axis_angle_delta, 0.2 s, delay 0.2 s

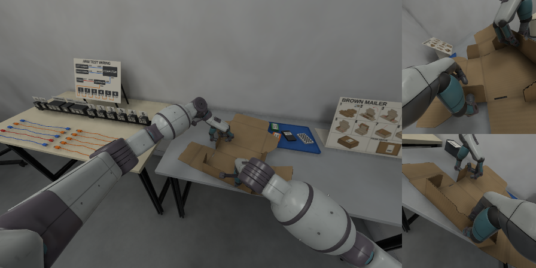R 597 -58 46, -1 1 -100, 100 2 -1, 0, tips 23 40 152, 28 59 153, 6 54 150. L 827 46 58, 0 -17 -99, -2 99 -17, 20, tips 28 -30 131, 25 -87 135, 8 -53 94. Base. Camera 202 19 655, 73 18 -66, 24 -97 0

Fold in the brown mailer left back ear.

right position: 0.2 0.0 -0.9; rotation: -0.86 -0.36 0.35 0.4; thumb: 0.2 3.0 -1.1; index: 0.1 -1.7 -0.8; middle: 0.1 -0.2 -0.1
left position: -0.3 7.8 3.2; rotation: -0.79 -0.01 0.61 3.2; gripper: 1.1; thumb: -0.1 -0.7 -0.3; index: 0.0 0.0 0.0; middle: 0.1 0.3 -0.2
base: 0.0 0.0 0.0
